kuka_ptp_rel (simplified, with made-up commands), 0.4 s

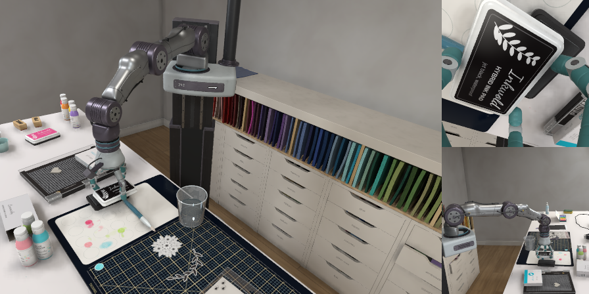R joints 19 86 36 59 116, 538 -165 58, -1 0 -100, -71 -71 0, 82, tips 0 -57 123, 37 21 123, -37 22 123. Torso joints 852. Camera 1231 112 597, -87 2 -49, -2 100 8

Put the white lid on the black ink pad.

PTP_REL {A1 0.83, A2 -0.37, A3 1.08, A4 -0.65, A5 -0.58}
GRIP(66.5)
SET_index({index_x 1.3, index_y -0.6, index_z 0.2})
